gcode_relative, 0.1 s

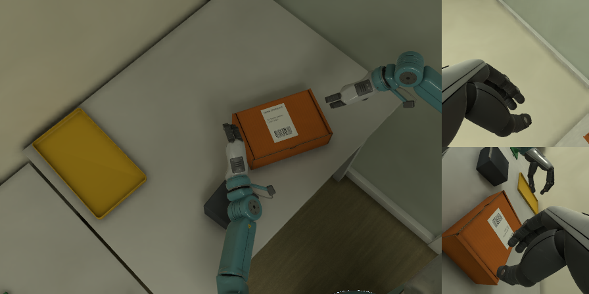R 604 -302 953, 37 -8 -92, 34 94 6, 34, tips 15 22 124, 21 71 126, 4 72 125. L 732 -3 947, 78 -42 -47, -41 22 -88, 18, tips 16 -30 124, 21 -63 125, 4 -63 125. Base. Camera 304 393 2180, 31 -26 -92, -66 -75 -1

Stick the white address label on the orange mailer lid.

T1 G91 G1 X0.0 Y0.0 Z0.0 A0.0 B0.0 C0.0 S34.7
